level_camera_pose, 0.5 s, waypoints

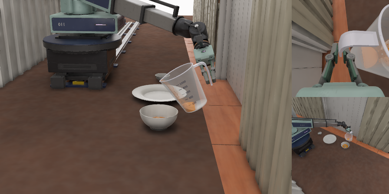R 236 347 1211, 10 61 -79, -95 28 10, 10. Base. Camera 554, 0 33 95, 100 0 0
R559587553510561421405528510010 B500500500

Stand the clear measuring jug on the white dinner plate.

R551588554493563422400490501000
